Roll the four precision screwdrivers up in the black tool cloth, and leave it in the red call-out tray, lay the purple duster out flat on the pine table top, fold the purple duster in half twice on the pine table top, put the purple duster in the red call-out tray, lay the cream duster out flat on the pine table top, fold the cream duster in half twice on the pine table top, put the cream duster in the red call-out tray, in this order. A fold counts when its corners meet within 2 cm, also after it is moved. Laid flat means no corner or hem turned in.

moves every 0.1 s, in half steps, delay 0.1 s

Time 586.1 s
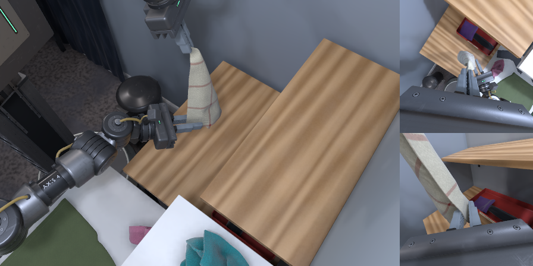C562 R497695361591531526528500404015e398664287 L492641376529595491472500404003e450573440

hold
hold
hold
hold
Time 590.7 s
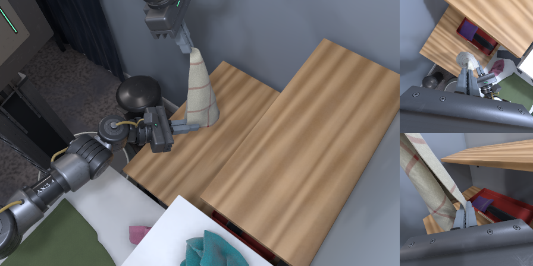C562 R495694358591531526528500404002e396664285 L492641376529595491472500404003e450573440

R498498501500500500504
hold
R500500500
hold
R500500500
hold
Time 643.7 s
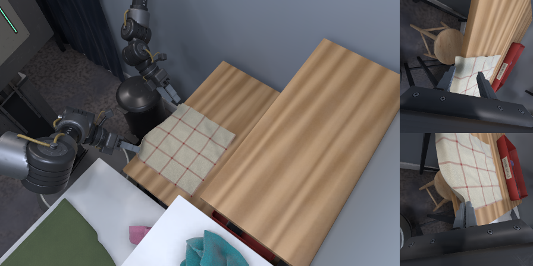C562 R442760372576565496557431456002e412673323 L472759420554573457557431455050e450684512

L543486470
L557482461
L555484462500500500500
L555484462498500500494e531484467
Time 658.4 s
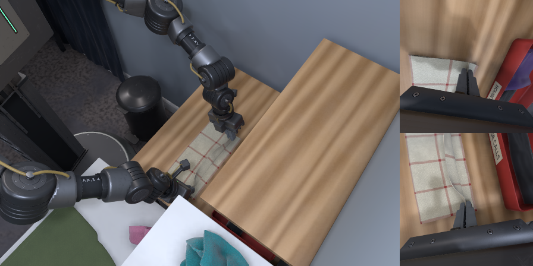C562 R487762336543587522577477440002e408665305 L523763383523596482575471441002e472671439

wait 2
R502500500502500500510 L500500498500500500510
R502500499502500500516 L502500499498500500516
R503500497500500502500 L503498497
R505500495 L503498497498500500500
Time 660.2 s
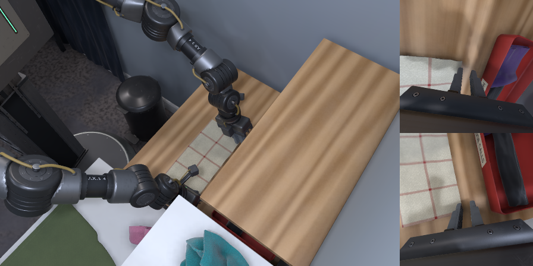C562 R494759330546586520576473441018e410664307 L531760377530592476573461443018e471670435

R500480500 L500482500
hold
L500498498
hold
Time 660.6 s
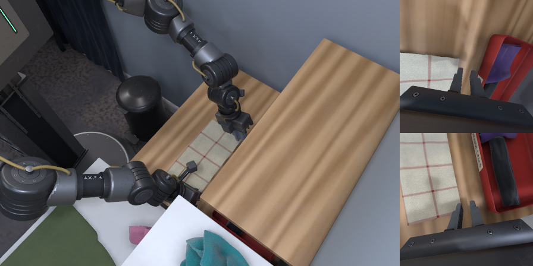C562 R494756331547586519576471441018e410662306 L531756377531592475572460444018e472669437

hold
hold
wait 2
R498500500
hold
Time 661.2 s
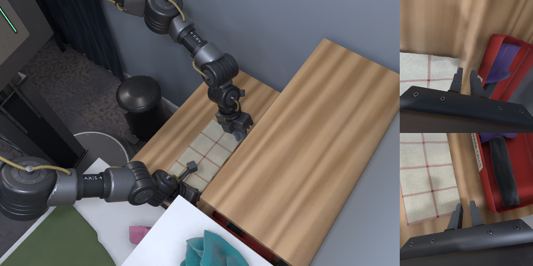C562 R494756330547586519576471441018e410662306 L531756377531592475572460444018e472669437

hold
R500498502
hold
R500498500
Re500500494 Le504500507
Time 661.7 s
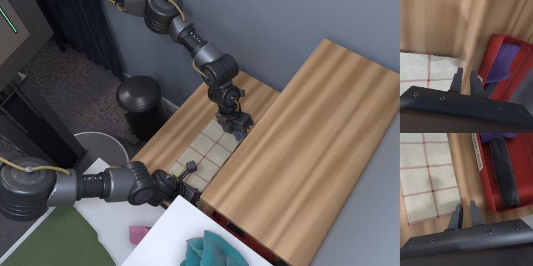C562 R494756331547586519576471441018e410662305 L531756377531592475572460444018e472669437

hold
Re499504487 L500498500e507508512
Re500506485 Le507512514
Re498508485 Le508518517
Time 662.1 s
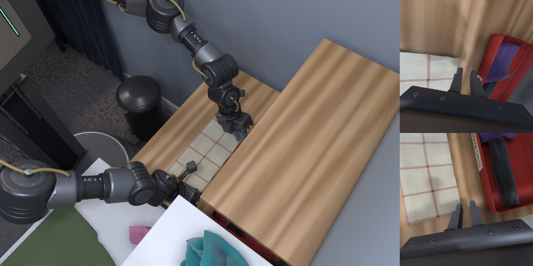C562 R494756330547586519576471441018e410662304 L531756377531592475572460444018e473670439

Re498506485 Le509514515
Re498508485 Le509516515
Re498508485 Le507516512
Re497510487 Le507518512
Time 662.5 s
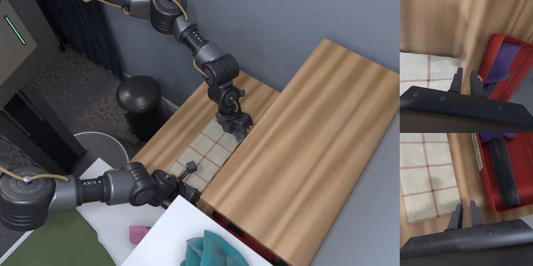C562 R494756331547586519576471441018e410664301 L531756377531592475572460444018e475674442

R500498500e497510489 Le506518510
Re498510491 L500500502e506518510
R500500500e498508493 Le504514507
Re498508493 Le503512505
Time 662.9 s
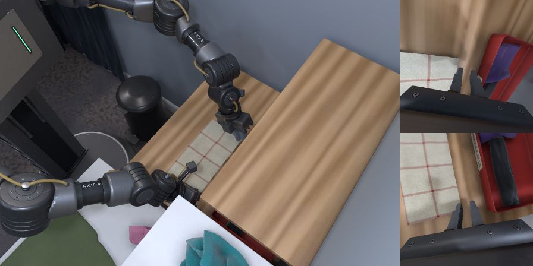C562 R494756330547586519576471441018e409666299 L531756377531592475572460444018e477678444

hold
Re499504498 L498502500e501506502
hold
L500502500
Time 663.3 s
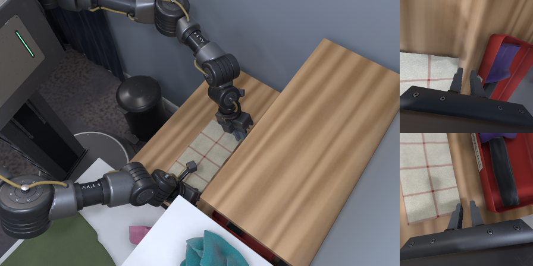C562 R494756331547586519576471441018e409667298 L531756377531592475572460444018e477679444

hold
hold
hold
R497502503500500500515 L496502501500500500496
R491504512503500505500 L482504514
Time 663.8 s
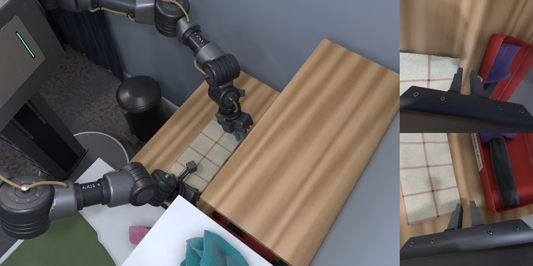C562 R494756330547586519576471441018e409667298 L531756377531592475572460444018e477679444

R482506522505500512526 L466506527502500500494
R478508530507500514500 L456508534501500502497
R477508533507502514515 L454510536501500502497
R476510531509502515500 L454510534503500503500
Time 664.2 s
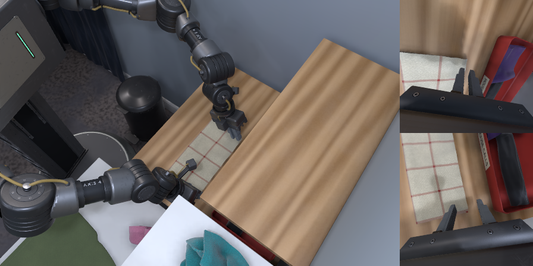C562 R491757335541589522577479440055e410668300 L524758382531592476573461443008e478681454

R476508531508500517516 L454510534503500503500
R476508529506500516500 L455510532503500505500
R478508531506500516516 L456510536503500505497
R478510531507500514500 L456508534
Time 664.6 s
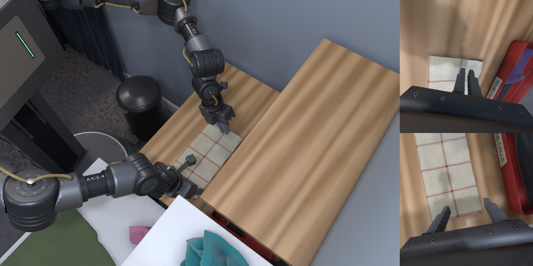C562 R486759340532591526578490439078e411668302 L516759388529593478573463443008e478682460

R479510528507500514500 L459510533501500502500
R485516519 L470514521
R494520509 L485518509
R498524500 L495522503
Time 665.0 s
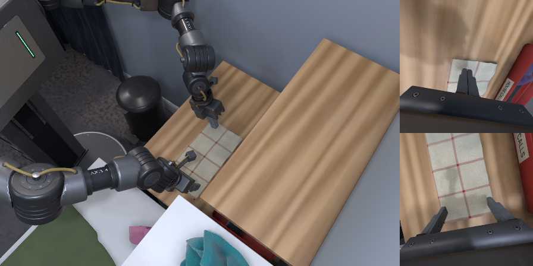C562 R482762346524593529579499439092e413670306 L508762394528594478574465442000e477685468

R499522498 L498522501
R498514500 L498514501
R498506501 L496504501
R485504500 L485504500
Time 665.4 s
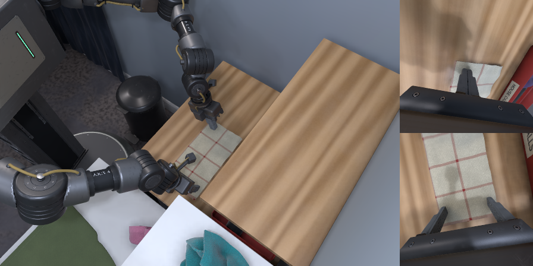C562 R482765346524593529579499438092e413672306 L508765395528594478574465443000e476686468

R473504499 L473504499
R465504499 L467504500
R463504501 L463504501
R463504501 L463504501
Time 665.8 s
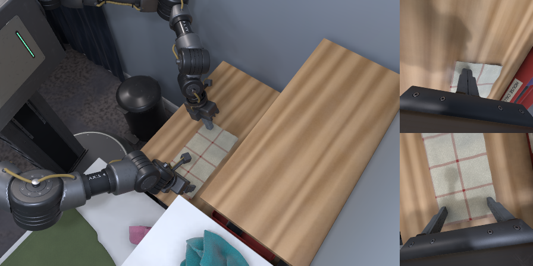C562 R477765346524592530579499438092e410671301 L503765395528594478574465443000e476687469

R465504499500500502500 L465504501
R465504499 L465506501
R465504499 L465506499
R463504501500500500500 L463504499e500498494
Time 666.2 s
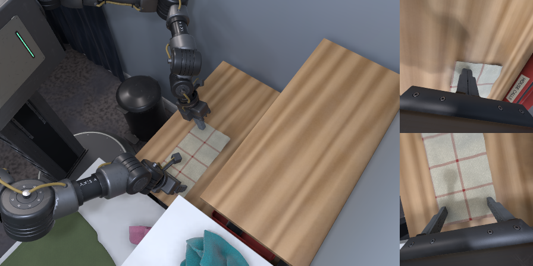C562 R470765346524593529579499438092e407671295 L496765395528593478574465443000e476688470

R463504501 L463506501
R463504499 L463506501
R463504499 L463506501
R463504499 L463506499
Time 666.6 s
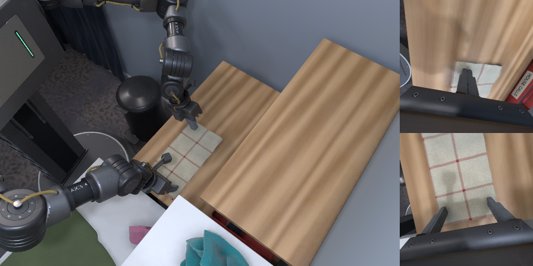C562 R463765346524592530579499438092e404670290 L488765395528593478574464443000e476688469

R465504499 L465506499e502494490
R465504499 L463506501e505484487
R463504499 L463506501e505486489
R463506499 L463506501501500502500e504488484
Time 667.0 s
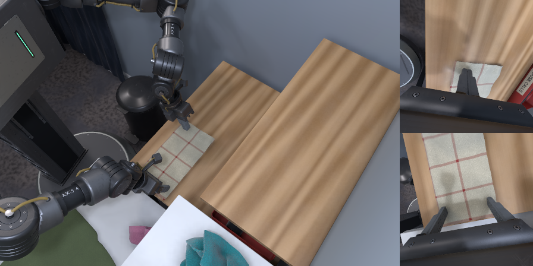C562 R456765347524592530579499438092e401670286 L481765395528593478574464443000e477686467

R463506501 L465506501e505482481
R463506499 L463506501
R465506499 L465506499
R478506498 L477506500
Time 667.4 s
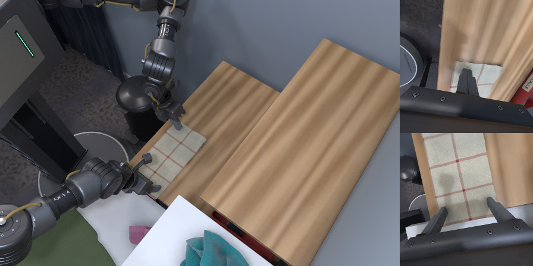C562 R449765347524592530579499438092e398670283 L474765395528594479574465442000e477683464

hold
hold
hold
R497484497500500502495 L500486502501500502500e505476495
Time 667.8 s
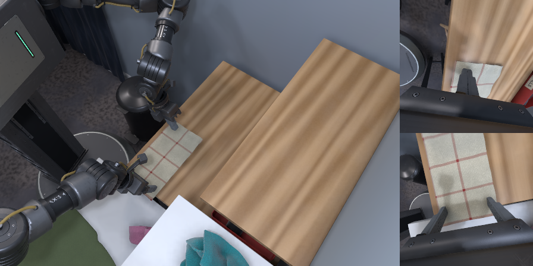C562 R447765347524592530579499438092e398670282 L473765395528594479574465442000e477684463

R495464497499502504500 L501468504e510452494
R497462495507510504494 L521460507501500502500e508450508
R493474494513520505494 L538468514503500505500e504464524
R494484492517528506500 L551476519503500505500
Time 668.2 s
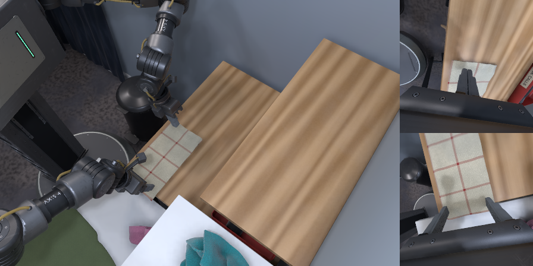C562 R446759345523592532574504433081e396667280 L476759397526595480575467442000e479675465

R494486490519530505494 L553478518503500505500
R494488490519530505500 L553478518503500505500
R492486492519528505494 L551476517503500503500
R492486492519528507500e473504477 L551476519503500503500
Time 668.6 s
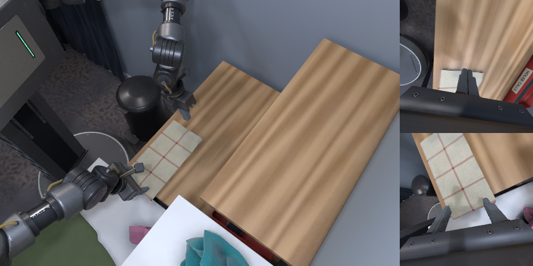C562 R445756344527588539558517420069e389670273 L487754400523596482576471441000e479671471

R494486492517528506496 L551478519503500503500
R494486492517528506500 L553478520503500503500
R494486492519528505495 L553478520503500503500
R492486490519528505500 L553476518503500503500
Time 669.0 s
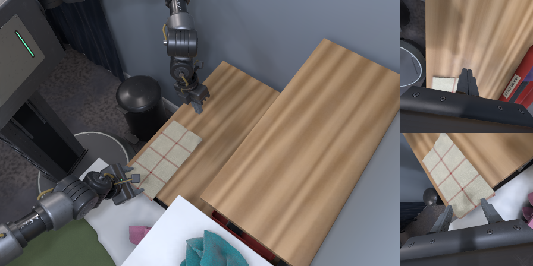C562 R444753342531585543543528414060e385670270 L496750404521597484576474441000e479668473

R492488490519530505500 L551478517503500505500
R494496492521528507500 L551476517
R493506494524526510496 L551478519503500503500
R496510493524524512500 L551480519503500503500
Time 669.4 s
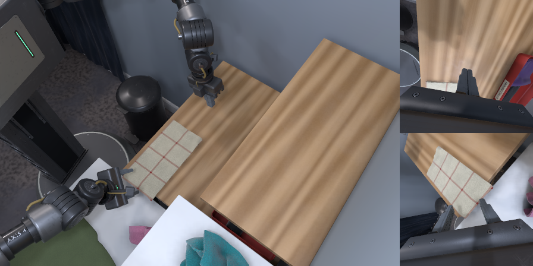C562 R442752340537579549521544413056e376675264 L508745408517597486577478440000e479664474

R494512492526524513500 L549480517503500503500
R495510495526524513500 L531486510
R494512492526526513497
R494510492524524510500
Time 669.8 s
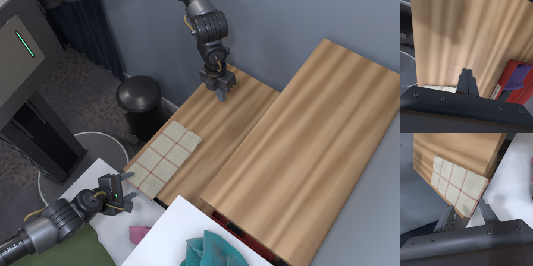C562 R441754339539573556501560420053e370681262 L515742410516598487577480440000e479662472

R496510493524524510500
R495510495526524513500 L500500500
R493512494526526513497
R494510492526526511500
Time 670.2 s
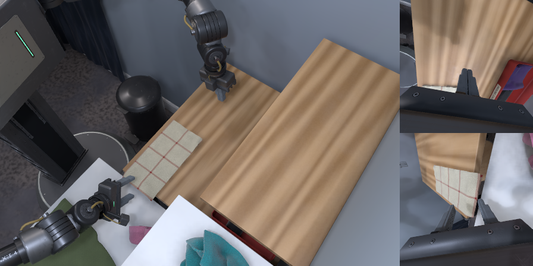C562 R440757338543566561483573434050e363687260 L515742410516598487577480440000e479662472

R493510494526526511500
R496510493524524512500
R496510493522522512500
R497506495515514506500
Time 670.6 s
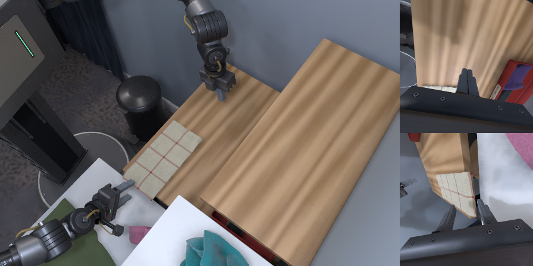C562 R439759336549559564466580451050e357693259 L515742410516598487577480440000e479662472

R498504500508506502497
hold
R500500502
hold
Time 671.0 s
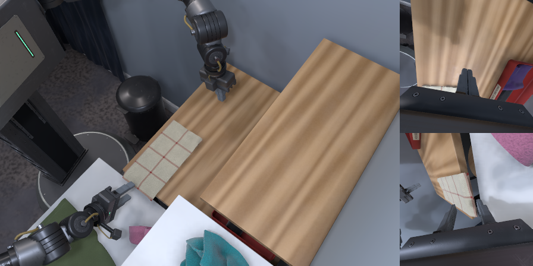C562 R439759336550558565464582455047e355694259 L515742410516598487577480440000e479662472

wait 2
R509508506
R517518515e524508510
R520524518
R521524516498502500500
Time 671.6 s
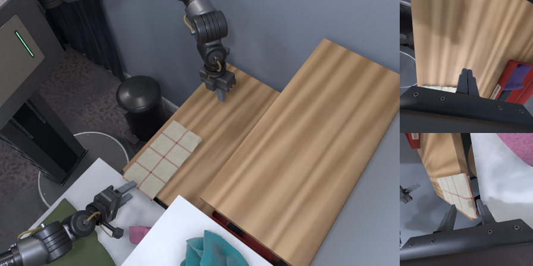C562 R440761337550557565464582455047e358695260 L515742410516598487577479440000e479662472

R518518517
R514514518 L500498500
R514512518
R515512516
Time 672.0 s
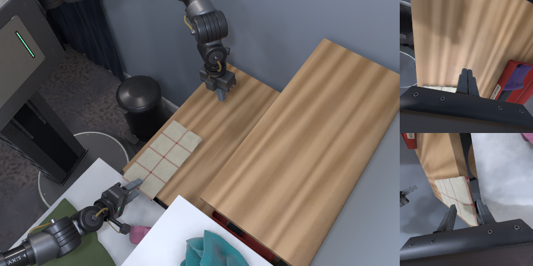C562 R444765341550558564464582455047e362698263 L515742410516598487577480440000e479662472

R510504511
R503494505
R500488502
R498488500500500500494
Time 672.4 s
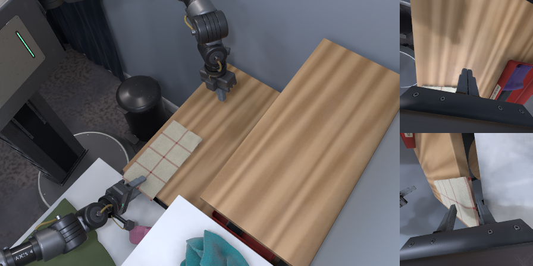C562 R446765343551558564464582454047e364699265 L515742410516598487577480440000e479662472

R498492500
R499496498
R499498498
R499498498500500500494
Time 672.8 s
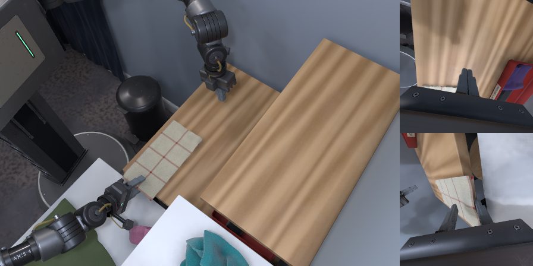C562 R446764343551558564464582454041e364698264 L515742410516598487577480440000e479662472

R499500498
R497500497500500500494
R497502495
R497504497500500500494
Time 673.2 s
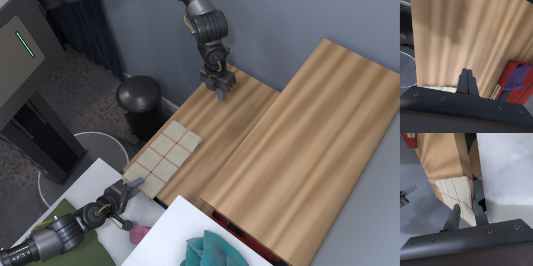C562 R445764342551558564464581454029e363698264 L515742410516598487577480440000e479662472

R497506497
R497506497500500500494
R497502497
R499500498500500500495
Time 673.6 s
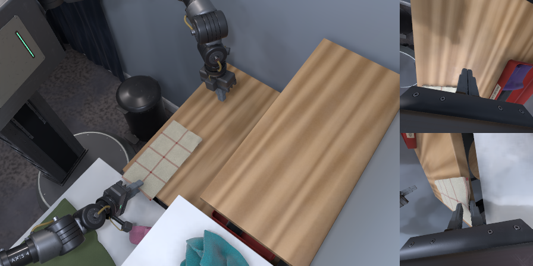C562 R445765342551558564464582454017e363698264 L515742410516598487577480440000e479662472

hold
R500500500
hold
R500500500500500500496
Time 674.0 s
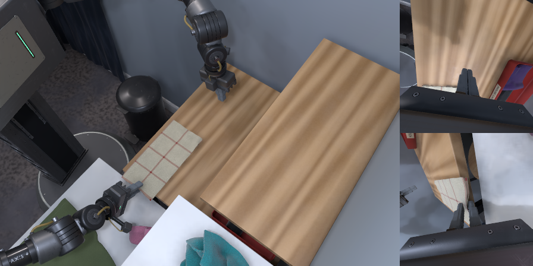C562 R445765342551558564464582454012e363698264 L515742410516598487577480440000e479662472

hold
R500500500500500500497
hold
hold
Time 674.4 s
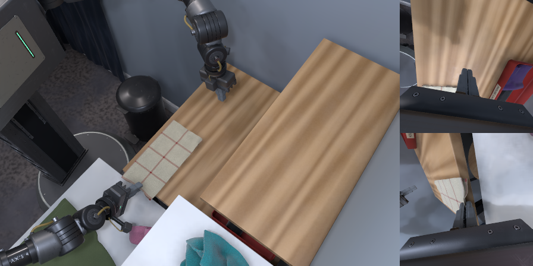C562 R445765342551558564464582455003e363698264 L515742410516598487577480440000e479662472

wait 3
R506488510
R512474517498498501500
R517464523
R519464523497500503500
R520464526495500505500
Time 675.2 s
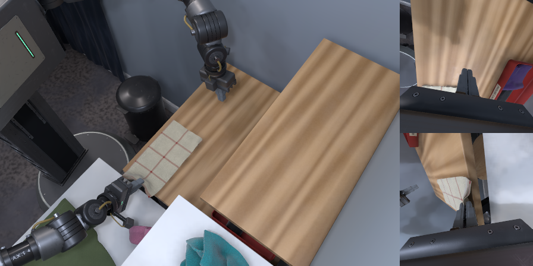C562 R447760345550559564464581453003e367695265 L515742410516598487577480440000e479662472

R522462528492500506500
R523460531490500506500
R523462533490500508500
R523462531490500508500e554456522
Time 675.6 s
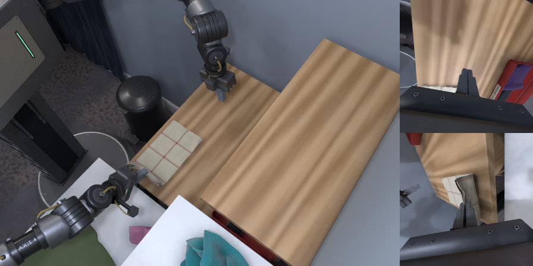C562 R452752351547564560461577449003e377689268 L515742410516598487577480440000e479662472

R523462531490500508500e554452524
R524468529490500508500
R524472529490500508500
R524474529490500508500
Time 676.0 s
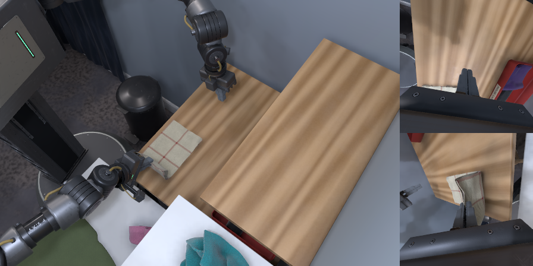C562 R457745357544571555457571444003e387681274 L515742410516598487577480440000e479662472

R521474530490500508500
R521478530489500510500
R523484531489500510500
R525496531490500508500
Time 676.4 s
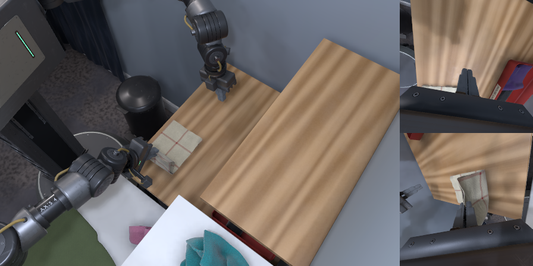C562 R461740363539577550452564439003e397674282 L515742410516598487577480440000e479662472

R525508531490500508500
R523518531490500508500
R523522531490500508500
R523524531488500507500
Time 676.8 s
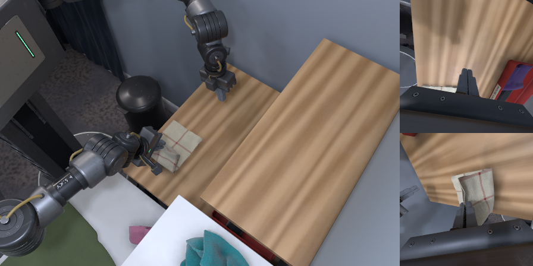C562 R466743369534583545449556435003e405672293 L515742410516598487577480440000e479662472

R523522531490500508500
R522522528492500506500
R519522523493500504500
R515522520493500502500
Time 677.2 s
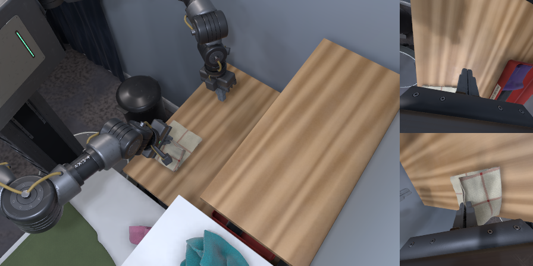C562 R471747375530587540447550432003e410672302 L515742410516598487577480440000e479662472

R515520520495500503500
R515520520495500505500
R515520520
R515522520495500503500
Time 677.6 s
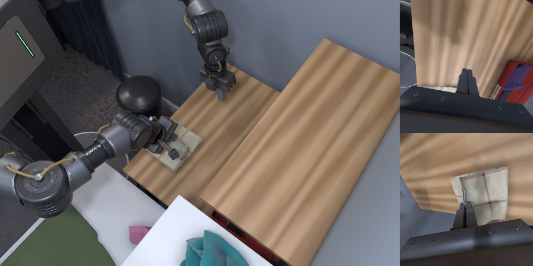C562 R474751379528589536446546430003e414673310 L515742410516598487577480440000e479662472

R514520518495500503500
R510512511
hold
hold
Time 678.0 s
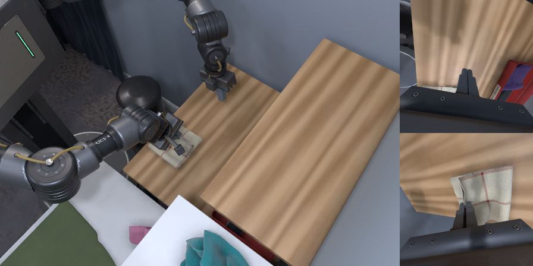C562 R477755383526590534445543428003e416674318 L515742410516598487577480440000e479662472

R498498500
hold
hold
hold
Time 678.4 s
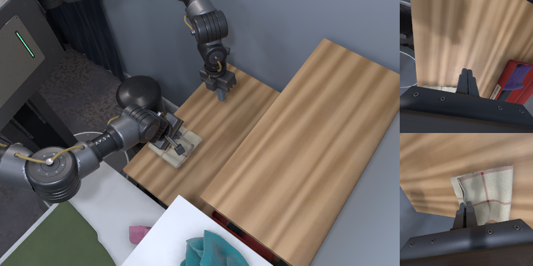C562 R477755383526590534445543429003e416674318 L515742410516598487577480440000e479662472

R507506506498500501500
R513512514
R514514518497502503500
R515514516
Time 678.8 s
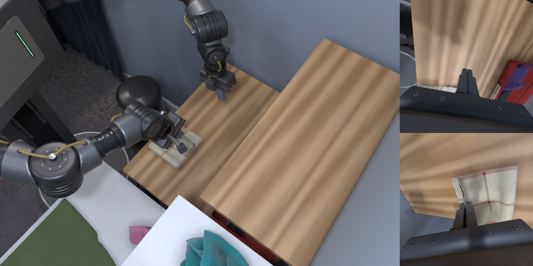C562 R478756384526591533444542428003e417675321 L515742410516598487577480440000e479662472

R511514513498500501500
R510514511498500501500
R509512513498500501500
R510514511498500501500
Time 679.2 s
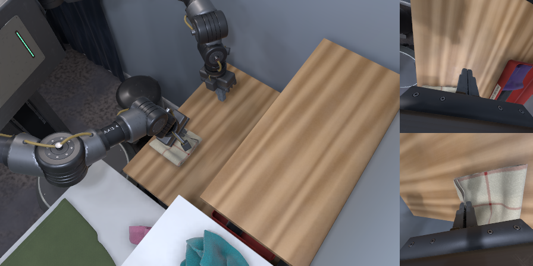C562 R481759387524592531443540428003e418676327 L515742410516598487577480440000e479662472

R508514510496500501500
R506512508
R505506505498500501500
hold
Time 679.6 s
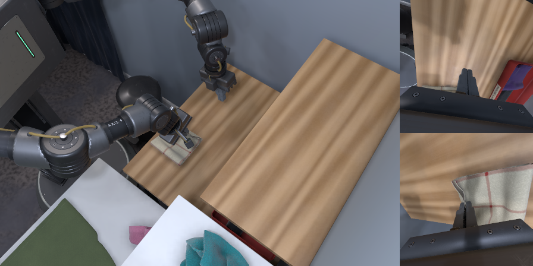C562 R483762389523593529443537427003e419678334 L515742410516598487577480440000e479662472

hold
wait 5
R500500498
hold
hold
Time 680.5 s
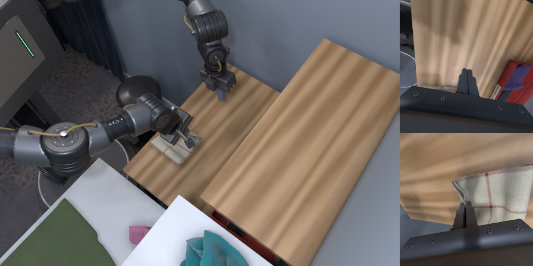C562 R483762389523593529443537427003e419677335 L515742410516598487577480440000e479662472

hold
R500500502502500500510
R501500504502500499515
R501500504
R501500504502500499500
R504500509505500497500
